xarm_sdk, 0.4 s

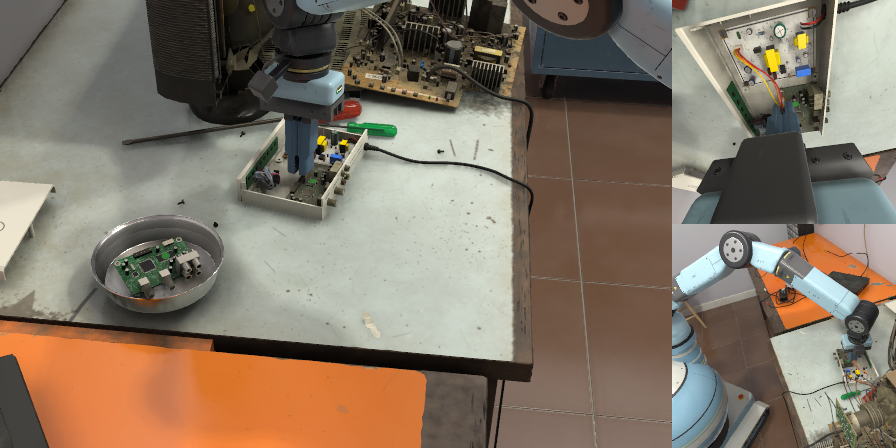R 358 -800 795, 13 11 -99, -53 85 2, 4. Camera 985 89 1547, -48 -62 -62, -79 61 0
arm.set_servo_cartesian([358.3, -800.5, 794.7, 178.7, 9.7, -148.1])
arm.set_gripper_position(39)

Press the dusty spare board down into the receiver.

arm.set_servo_cartesian([359.4, -798.5, 794.2, 178.8, 9.5, -148.4])
arm.set_gripper_position(0)
